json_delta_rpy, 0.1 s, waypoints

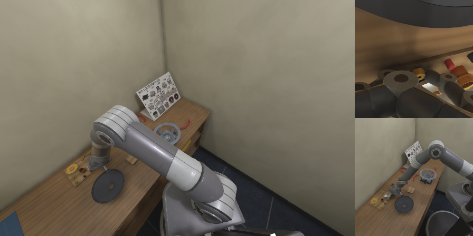R 430 615 25, 22 48 -85, -57 77 29, 12, tips 0 -10 164, 30 -49 55, 0 25 177, -30 -50 52. Base. Camera 16 141 865, 64 -13 -75, -20 -98 0

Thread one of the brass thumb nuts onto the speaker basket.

{"arm": {"position": {"x": 0.1, "y": 0.0, "z": -0.1}, "rotation": {"roll": -0.4, "pitch": 0.5, "yaw": 0.2}, "grip": 0.06, "thumb": {"thumb_x": 0.0, "thumb_y": 0.4, "thumb_z": -1.0}, "index": {"index_x": 0.0, "index_y": 38.6, "index_z": -28.2}, "middle": {"middle_x": 0.0, "middle_y": -3.3, "middle_z": -0.8}, "ring": {"ring_x": 0.0, "ring_y": 42.9, "ring_z": -28.6}}, "base": {"forward": 0.8, "left": 0.0, "turn_left": 0.0}}
